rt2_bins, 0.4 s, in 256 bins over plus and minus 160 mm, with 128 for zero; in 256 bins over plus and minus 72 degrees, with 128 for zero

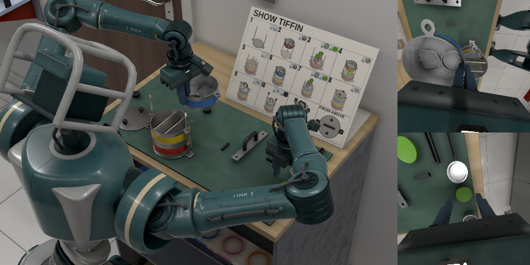R 441 -299 63, 0 0 -100, 0 -100 0, 55. L 423 30 185, 0 0 -100, -99 16 0, 4. Base. Camera -457 -809 1177, 55 49 -68, 63 -77 -6

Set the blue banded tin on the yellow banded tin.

0 128 128 128 128 128 128 127 96 145 153 128 128 128 254 128 128 128
